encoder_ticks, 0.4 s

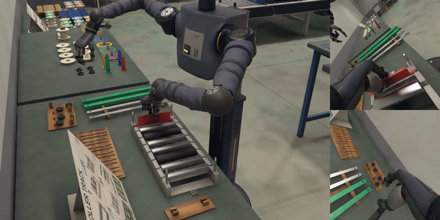R joints 62 105 -66 116 97 -47 -4, 418 -461 233, 0 0 -100, 97 26 0, 42, tips 15 18 125, 24 75 126, 6 75 126, -10 40 66, -21 39 59. L joints 74 34 -103 122 75 -40 -13, 315 -17 83, -1 -5 -100, 18 98 -5, 1, tips 14 -39 125, 24 -55 126, 6 -56 125, -10 -43 56, -22 -42 51. Torso joints 771. Base. Camera 1006 1072 830, -49 -72 -49, -82 57 -2
2753,3238,1294,3365,3151,1515,2006,42,15,18,125,24,75,126,6,75,126,-10,40,66,-21,39,59,2890,2440,878,3441,2904,1590,1896,1,14,-39,125,24,-55,126,6,-56,125,-10,-43,56,-22,-42,51,771,0,0,2048

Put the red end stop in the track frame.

2754,3239,1294,3365,3152,1514,2006,42,15,17,125,24,75,125,6,76,126,-10,40,66,-21,39,59,2887,2440,876,3438,2904,1591,1895,12,15,-32,125,24,-62,126,6,-63,126,-10,-43,57,-21,-42,51,771,0,0,2048
